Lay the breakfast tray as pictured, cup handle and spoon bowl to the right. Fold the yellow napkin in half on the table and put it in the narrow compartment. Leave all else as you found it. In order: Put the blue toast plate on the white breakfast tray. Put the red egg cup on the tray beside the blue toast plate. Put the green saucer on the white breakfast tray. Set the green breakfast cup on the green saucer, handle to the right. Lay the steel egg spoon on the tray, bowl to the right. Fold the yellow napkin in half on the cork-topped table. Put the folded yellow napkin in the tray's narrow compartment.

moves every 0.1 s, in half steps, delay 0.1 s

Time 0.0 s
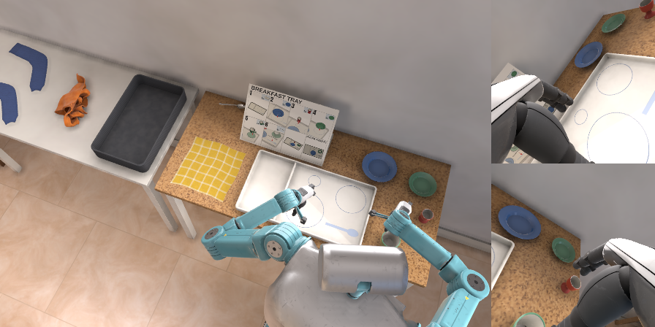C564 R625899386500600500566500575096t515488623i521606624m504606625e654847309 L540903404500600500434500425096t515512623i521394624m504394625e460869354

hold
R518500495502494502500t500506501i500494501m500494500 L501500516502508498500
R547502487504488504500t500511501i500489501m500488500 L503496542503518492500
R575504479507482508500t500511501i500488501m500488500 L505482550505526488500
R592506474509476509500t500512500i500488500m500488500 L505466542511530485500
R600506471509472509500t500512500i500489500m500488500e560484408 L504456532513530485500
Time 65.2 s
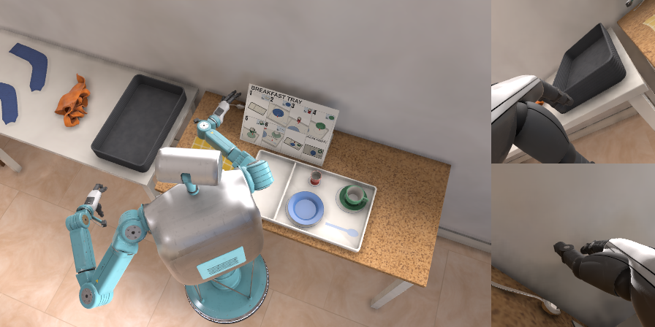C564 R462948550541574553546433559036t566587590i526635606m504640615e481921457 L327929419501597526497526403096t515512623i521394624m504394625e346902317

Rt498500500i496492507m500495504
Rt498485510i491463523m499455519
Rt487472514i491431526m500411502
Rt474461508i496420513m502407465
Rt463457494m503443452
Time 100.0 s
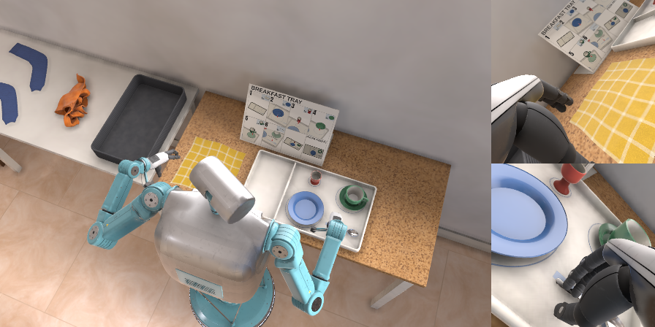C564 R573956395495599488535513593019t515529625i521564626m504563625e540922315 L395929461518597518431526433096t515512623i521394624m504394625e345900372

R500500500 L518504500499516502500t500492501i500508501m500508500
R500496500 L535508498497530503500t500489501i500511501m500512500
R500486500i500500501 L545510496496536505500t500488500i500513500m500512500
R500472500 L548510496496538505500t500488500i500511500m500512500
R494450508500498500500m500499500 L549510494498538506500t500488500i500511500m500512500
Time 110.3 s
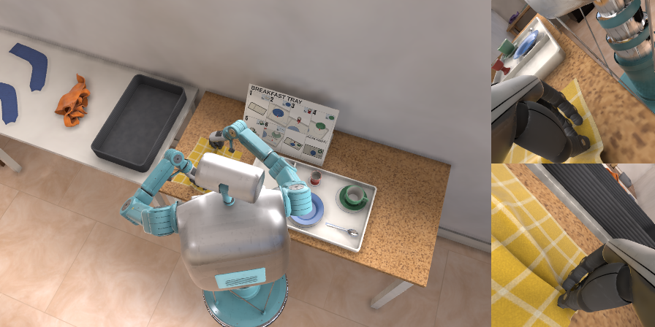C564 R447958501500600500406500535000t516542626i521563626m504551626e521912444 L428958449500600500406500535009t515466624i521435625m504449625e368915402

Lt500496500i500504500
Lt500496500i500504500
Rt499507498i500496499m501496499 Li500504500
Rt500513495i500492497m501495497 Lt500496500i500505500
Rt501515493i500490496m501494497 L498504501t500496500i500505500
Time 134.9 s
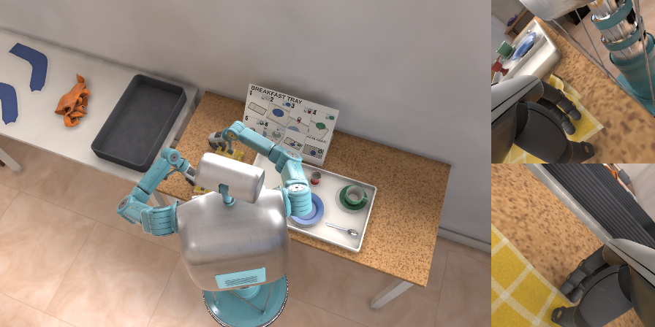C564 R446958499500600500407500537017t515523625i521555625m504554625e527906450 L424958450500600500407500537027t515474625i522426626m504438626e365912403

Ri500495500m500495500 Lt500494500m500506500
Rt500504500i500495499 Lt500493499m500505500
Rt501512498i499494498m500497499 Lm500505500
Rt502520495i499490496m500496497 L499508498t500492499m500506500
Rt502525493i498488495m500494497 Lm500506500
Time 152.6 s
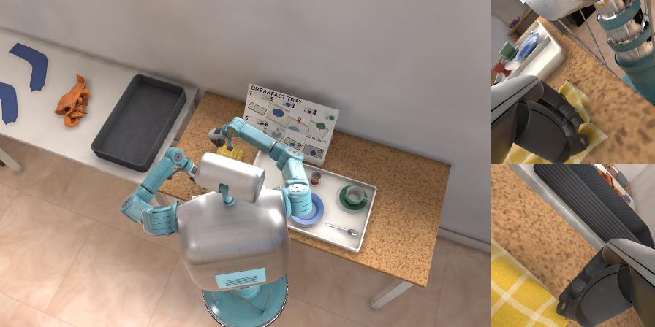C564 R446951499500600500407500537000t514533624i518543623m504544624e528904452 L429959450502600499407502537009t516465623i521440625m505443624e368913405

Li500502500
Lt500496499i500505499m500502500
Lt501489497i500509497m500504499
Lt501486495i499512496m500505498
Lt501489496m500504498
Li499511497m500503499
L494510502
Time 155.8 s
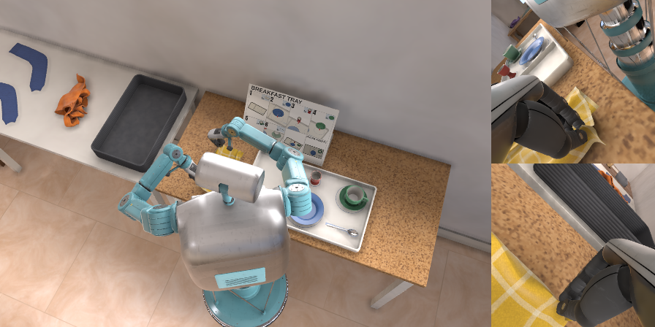C564 R446951500500600500407500537000t514533624i518543623m504544624e528904452 L428951450501600499407501537000t516458623i520444626m504450624e366911406

hold
R514482493 L516488492
R529464487e541492506 L535474485
R538454486 L544468482501500502500
R539454485 L546470481
R541456483 L546474479
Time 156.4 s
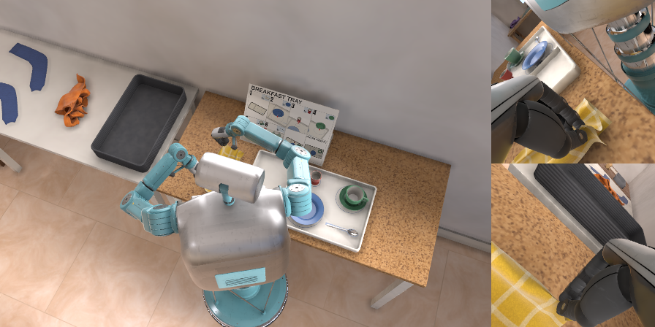C564 R453943497500600501407500537000t514533624i518543623m504544624e535903453 L435946447500600500407500537000t516458623i520444626m504450624e368911408

R544460482 L547480478
R549468482 L550486479
R551476481 L550488479
R552482479 L548492480
R552484479 L548494480
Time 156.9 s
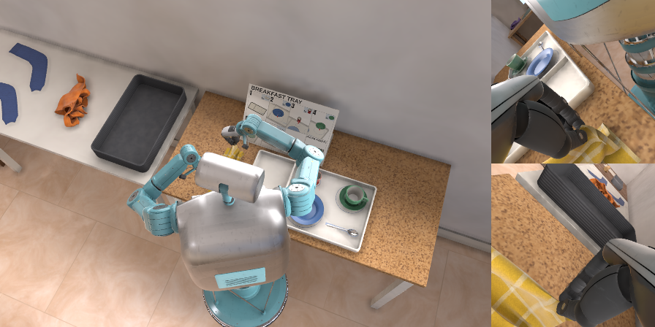C564 R465934492500600501407500537000t514533624i518543623m504544624e548901451 L448941441500600499407500537000t516458623i520444626m504450624e374914411

R548488480 L546494481
R541490485 L539496484
R523494492 L522498490
hold
R500500500 L500500500
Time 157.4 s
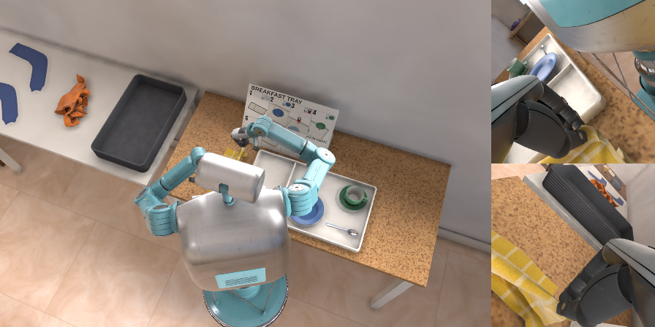C564 R475932488500600500407500537000t514533624i518543623m504544624e559900448 L458940437500600499407500537000t516458623i520444626m504450624e381916414

hold
hold
hold
R483474506 L483474506
R469446514 L464448513
R459432517 L455434517
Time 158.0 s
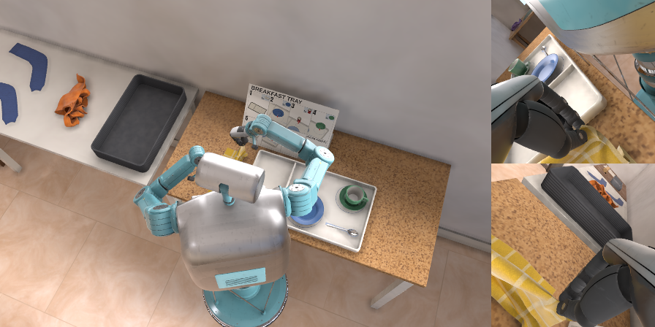C564 R473928489500600500407500537000t514533624i518543623m504544624e558899449 L455936438500600500407500537000t516458623i520444626m504450624e380915414

R455428517 L452432520
R455424517 L452428520
R456424518 L452428520
R454428519 L449430519e471454519
R450432521 L448434521e461446516
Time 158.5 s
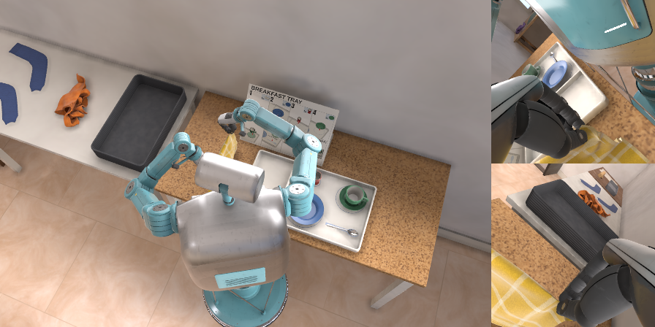C564 R461908494500600500407500537000t514533624i518543623m504544624e545889458 L442917443500600500407500537000t516458623i520444626m504450624e373905419

R446438520 L444440523e459442511
R442446521 L441446524e456442501
R439454525 L437454525e462450495
R435462526 L435462526e462454490
R435470526 L434468524e464454488
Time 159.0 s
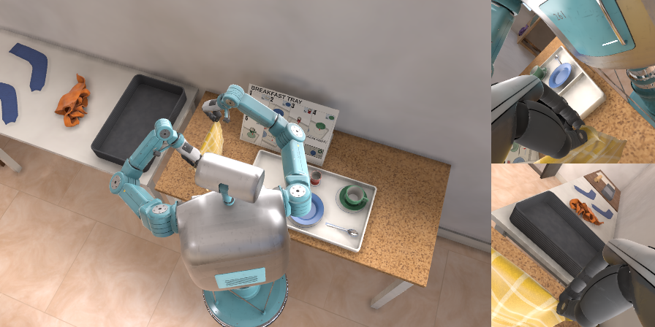C564 R444892501500600499407500537000t514533624i518543623m504544624e524875464 L425902451500600499407501537000t516458623i520444626m504450624e360888420

R436478524 L434476524e470464488
R442494521 L441494524e475474484
R454514519e457476493 L452514520e478480480
R482530509e493494498 L479530508e486496484
R509538497e527522503 L508538497
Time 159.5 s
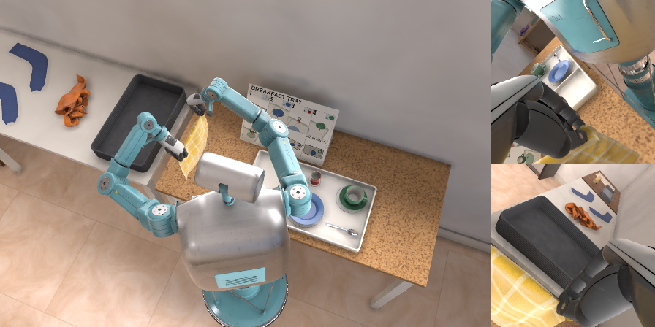C564 R431892505500600500407500537000t514533624i518543623m504544624e511867463 L411901456500600499407501537000t516458623i520445626m504450624e354882417

R532544488e547538506 L530542489
R545542483 L543542484
R553544481 L550544479
R554546480 L554546480
R554548478 L556548479
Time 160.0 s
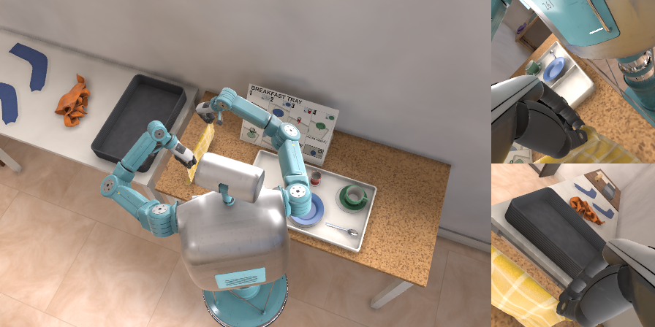C564 R441903502500600500407500537000t514533624i518543623m504544624e523876464 L421912452500600499407500537000t516458623i520444626m504450624e355887415

R556548477e556548486 L556546477
R556546477 L556546477
R556546479 L556546477
R554546480 L556546477
R554546480 L556546477
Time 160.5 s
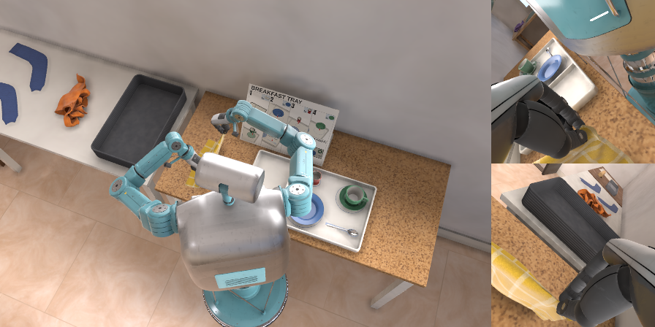C564 R457917495500600500407499537000t514533624i518543623m504544624e543890458 L438926445500600499407500537000t516458623i520445626m504450624e363897417

R556546477 L556546477
R554546478 L554546478502500499500
R549542482 L550542479
R541536485 L541534483
R524520489 L524520491
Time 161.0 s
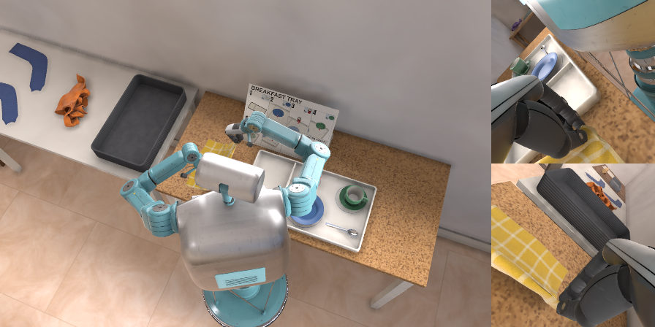C564 R470928490500600500407500537000t514533624i518543623m504544624e554895452 L451937440500600500407500537000t516458623i520444626m504450624e369904417

R509506497
R500500500
hold
hold
hold
hold
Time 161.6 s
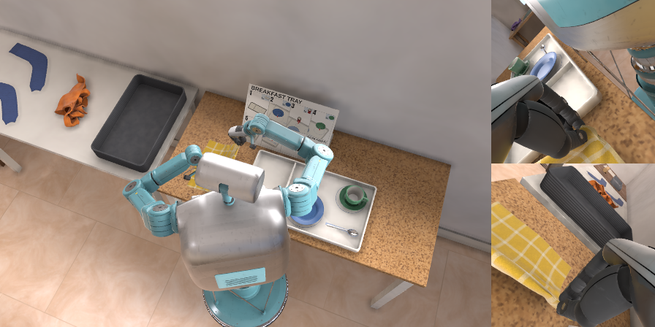C564 R472930489500600500407500537000t514533624i518543623m504544624e558897450 L453939440500600500407500537000t516458623i520444626m504450624e371906418

R514520497 L508518497
R524536495 L514534497
R513538500 L505532502
R488526509 L487522511
R458512520 L466510517
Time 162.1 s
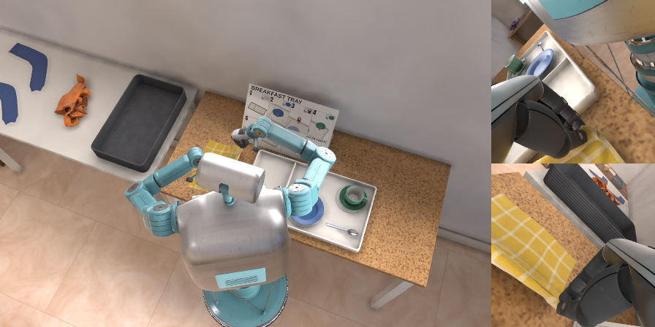C564 R474937489500600500407500537000t514533624i518543623m504544624e559899448 L453945440500600500407500537000t516458623i520444626m504450624e372908416

R434498529 L454496521
R426498531 L451494522
R428510531 L450502521
R432522529 L450510521
R435532526 L452514520
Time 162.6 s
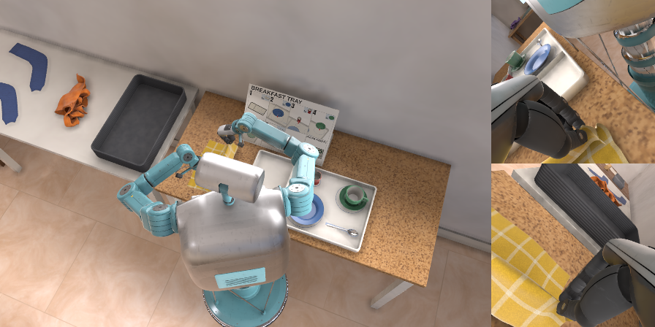C564 R457938497500600499407500537000t514533624i518543623m504544624e543899454 L441945445500600500407500537000t516458623i520444626m504450624e366905414

R437536525 L456518518
R439538525 L458520520
R448536521 L460522519
R458536518 L463526516
R467536514 L474526510
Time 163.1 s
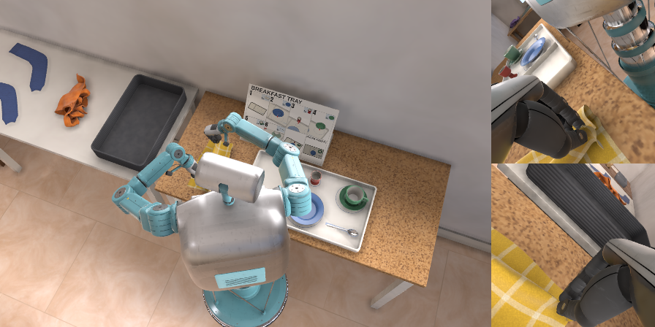C564 R442948503500600499407500537000t514533624i518543623m504544624e524899455 L430950450500600500407500537000t516458623i520444626m504450624e362903410

R474536512 L485526506
R478536510 L491528503
R479532508e465492498 L494526502
R487520505e481490501 L496516501
hold
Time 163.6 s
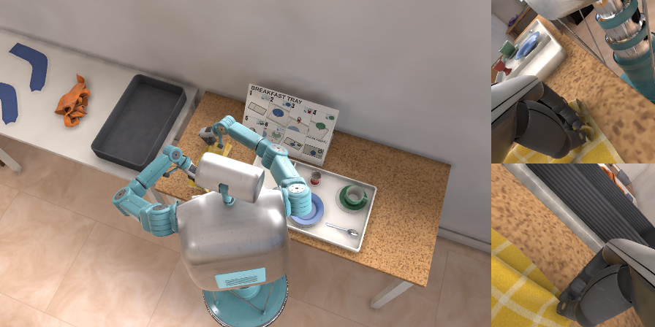C564 R435957506500600500407500537000t514533624i518543623m504544624e512897453 L426957452500600500407500537000t516458623i520444626m504450624e362905409

hold
hold
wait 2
R498500501
hold
hold
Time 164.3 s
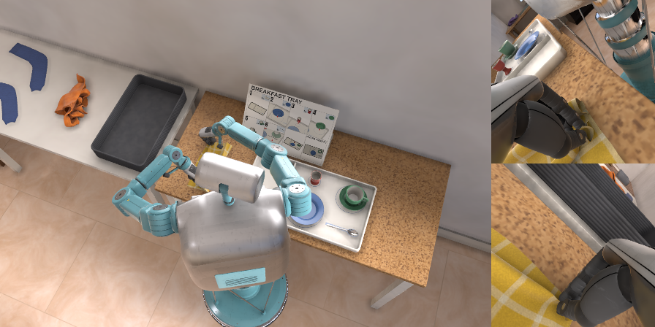C564 R435957506500600500407500537000t514533624i518543623m504544624e511897453 L426957452500600500407500537000t516458623i520444626m504450624e362905409

hold
R498498501t503518494m501497498 L498500501
R494498502t503511496i502499499m500505500 L496500501t500495498i500506497m500497500
R492498503t502497500i502515503m500517502e493488505 L494500502t500511501i501492499m500485501
R495498504t501487501i502526503m499528503e496486506 L492498503t499521502i501483500m500478501
R497496503t501484501i502529501m500521501e495488504 L494496502t499524502i501480500m500481501
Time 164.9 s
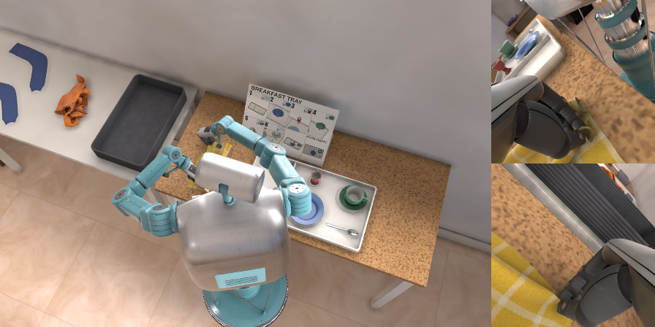C564 R433957506500600500407500537000t514534623i520547624m504550624e510896453 L425957452500600500407500537000t516459622i520444625m504446624e362905409

R494498502i501520500m500515500e492490503 L494496502t499515501i500487501m500488501
R494496502t500495500i501508500m500506499e492490503 L494498502t500506500m500495500
R494498502i500502500e494492502 L494498502
R494498502e492490503 L494496502i500501500
R494498500e492492503 L494498502
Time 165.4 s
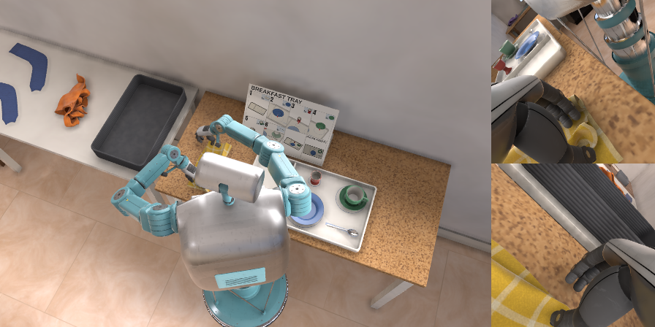C564 R432956507500600500407500537040t515519624i521575626m504574625e509893454 L424956453500600500407500537040t515481624i521425626m504426625e361904408

R494496502e492490503 L495498504
R494494502e495490504 L494494502
R496476501e504484511 L494480502
R500460500e518480515 L498464501
R521462494e547486519 L513460495
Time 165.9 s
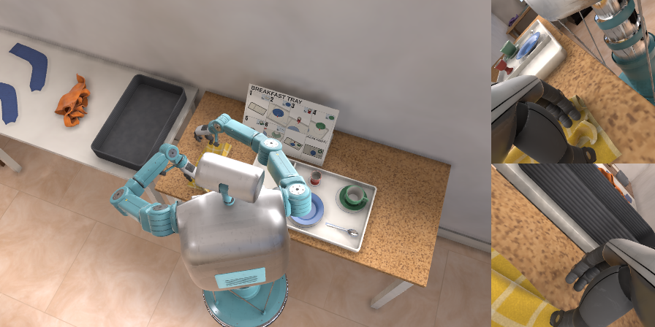C564 R431954507500600500407500537040t515519624i521575625m504574625e508890456 L422954453500600500407500537040t515481624i521426626m504426625e360903409

R541472485 L530466489
R557484477 L545476483
R563488475 L552486479
R567492473 L550490479
R565494474 L541492483
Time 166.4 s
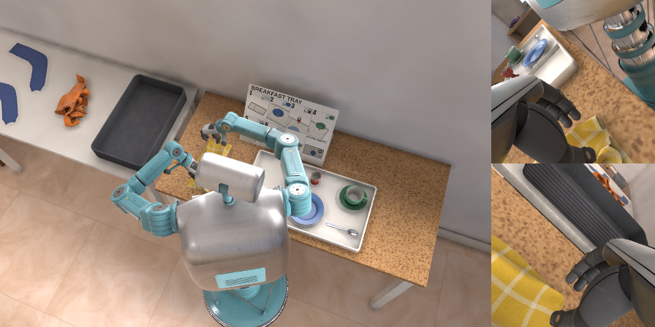C564 R442947503500600501407500537040t515519624i521575625m504574625e526889460 L431946450500600500407500537040t515481624i521426626m504426625e362902411

R559494476 L523496492
R548494480 L508498497
R528496490
L500500500
hold
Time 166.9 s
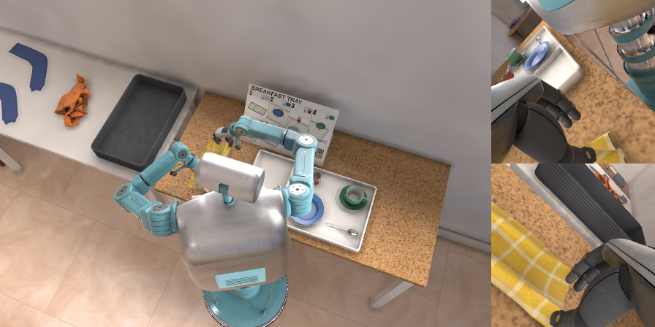C564 R456945498500600501407499537040t515519624i521575625m504574625e543890458 L436945448500600500407500537040t515481624i521426626m504426625e364903412

hold
R506522498t500504500i500497500m500497500 L500522500t500497500i500504499m500502500
R509542497i500498500m500499500 L501542502i500503499m500501500
R509546497t501509498i500495499m500497499 L501546502t501491499i500506499m500502500
R508538497t500501500i500499500m500499500 L501538502t500499500i500499500m500499500
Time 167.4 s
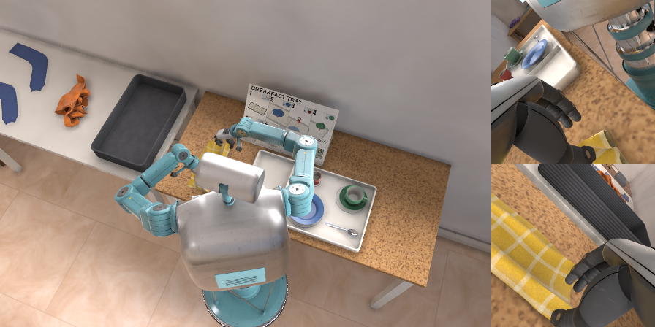C564 R457949497500600500407500537036t515522625i521573625m504572625e543892457 L437950448500600500407500537036t515479624i521429625m504427625e365905411

R505530496t500506499i500496500m500498500e499508496 L500530500t500494499i500503500m500503500e502504499
R504526499t500498501i500500501e497504499 L500524500t500502500i500499500m500502500
R503522501t500503500i500497500 L499520503t500497500i500502500m500501500
R499520498t500497501i500501500 L500520500t500502500i500499500m500501500
R500512500 L500512500
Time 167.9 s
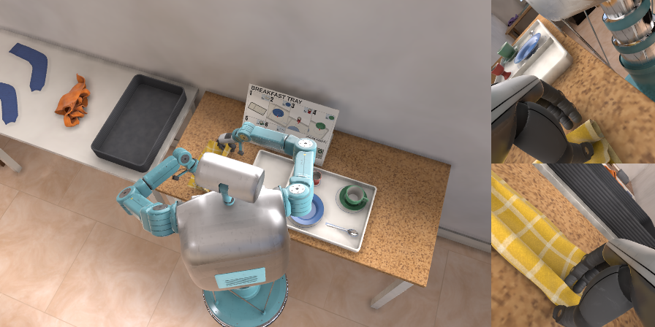C564 R458958497500600500407500537029t515526624i521569625m504570625e543895456 L436958448500600500407500537030t515474624i521431625m504429625e366907410

Rt500497500 Lt500503500
Lt500503501
R502504499t500497500m500501501
Li500499501
Ri500502500 Lt499503501
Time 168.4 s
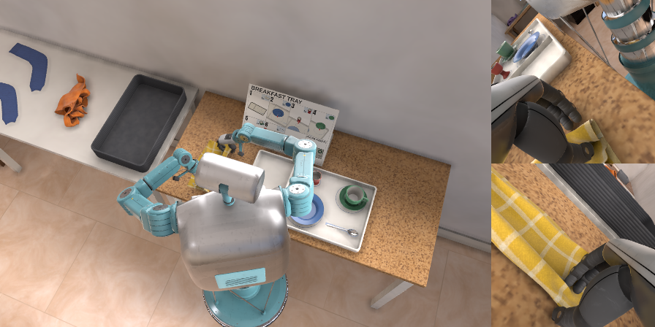C564 R458958497500600500407499537031t515523624i521570625m504570625e543895456 L437959448500600500407500537030t515475624i521430625m504430625e366907411

Rt500503500i500498500m500498500 Lt499500501i500501500m500502500
Rt500505500i500496500m500495500 Lt500497500i500505500m500504500
Lt500496500m500504500
Rt500505500i500496500m500495500 Lt500496500i500505500m500505500
Rt500505500i500495500m500495500 Li500505500m500505500
Rt500505500m500495500 Lt500496500i500506500m500505500
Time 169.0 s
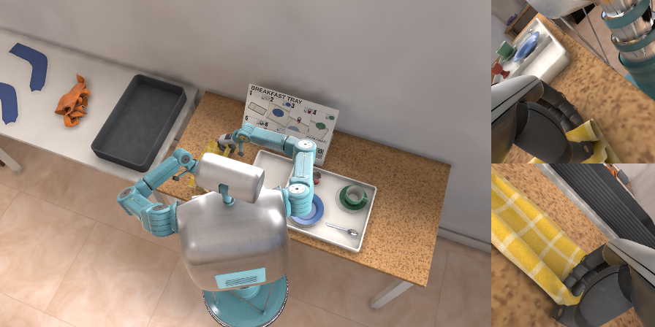C564 R458958497500600500407500537023t515527625i521565625m504564625e543895456 L436958448500600500407500537023t515474625i521435626m504436625e366907411

Rt500506500i500495500m500495500 Lt499500500i500506500m500505500
Rt500507499i500495500m500495500 Li500506500m500505500
Rt500508499i500495500m500495500 Li500507499m500505500
Rt500508499i500495500m500495500 Li500508499m500505500
Rt500506500i500494500m500495500 Lt500499500i500508499m500505500
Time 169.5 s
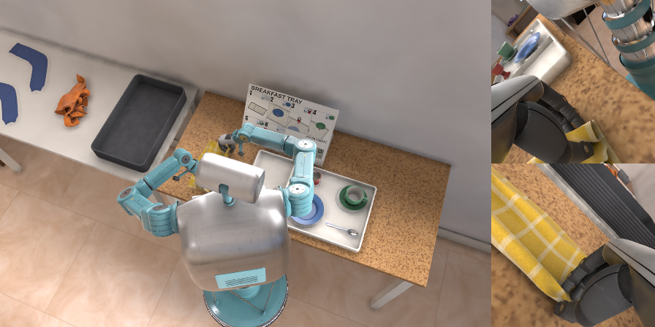C564 R458958497500600500407500537010t515533625i521559626m504557625e543895456 L437958448500600500407500537018t515474625i521440626m504443625e366907411

Rt500504500i500494500m500495500 Li500509499m500505500
Rt500505500i500493500m500495500 Li500510499m500505500
Rt500506500i500493499m500495500 Li500511498m500505500
Rt500506500i500493498m500494500 Li500511497m500505500
Rt500508499i500494498 Lt501491498i499508497m500502498
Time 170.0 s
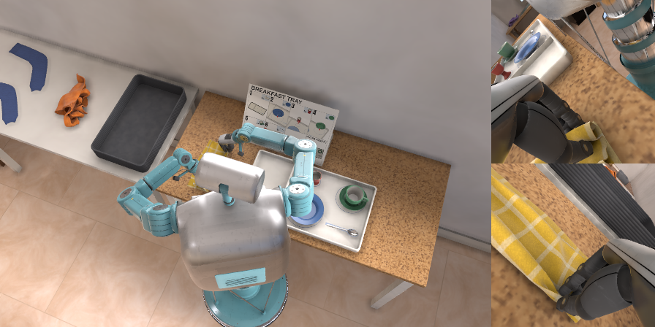C564 R458958497499600500407499537000t515537626i521551626m504550626e543895456 L437958448501600500407500537007t515472624i522451625m504450626e366907411

Rt500511497i499493498m500497498 Lt501484496i499508496m500504497
Rt501518494i498489496m501494497 Lt502478494i498510495m501506496
Rt502524490i498485493m501492495
hold
Li501511496
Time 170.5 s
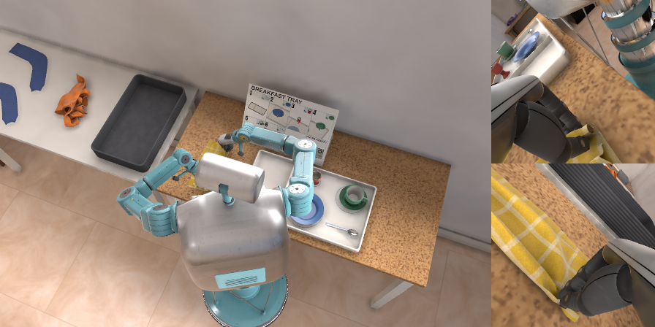C564 R458958497500600500407499537000t512543624i519545624m504547625e543895456 L436959448500600500407500537000t514467624i518453624m505453623e366907410

R503508501
Rt505519493 L500508500i501512495m500504499
Lt503483495
R504510500 Lt503482494m500505498
L500510500
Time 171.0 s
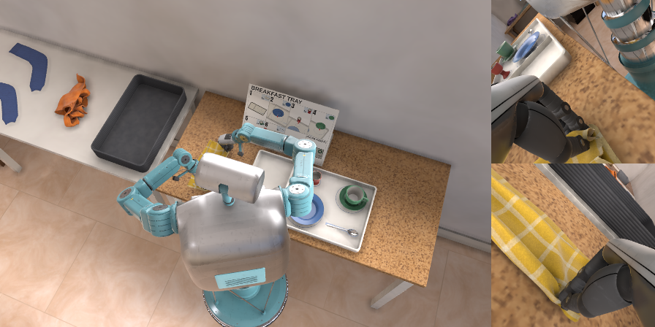C564 R457958497499600500407499537000t511542624i519545624m504548625e542895456 L437959448500600500407500537000t514467624i524456623m505454624e366907410

Li495508496m500505498
hold
Li495507496
hold
Li497509496
Li501512495
hold
